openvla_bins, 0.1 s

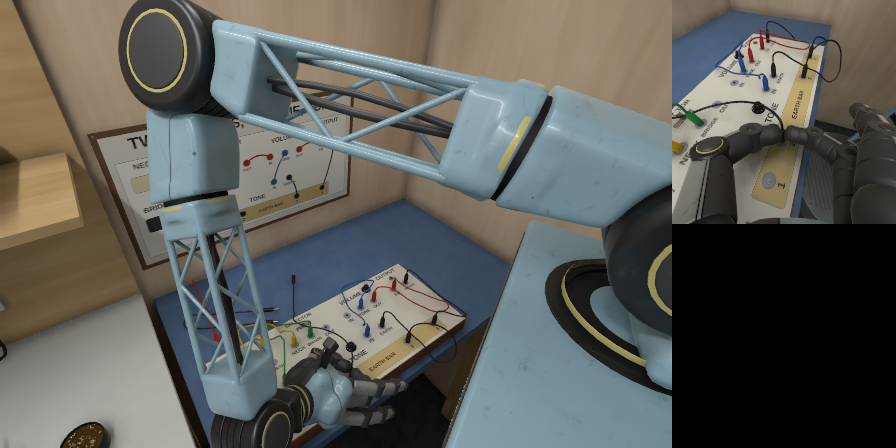R 34 291 709, 52 6 85, 77 39 -50, 2, tips 0 -15 159, 30 94 177, 0 10 162, -30 94 176. Base. Camera 724, 2 -81 -59

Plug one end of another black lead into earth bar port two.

129 129 129 128 128 128 0 128 129 128 128 128 128 128 128 128 128 128 128 128 128 128
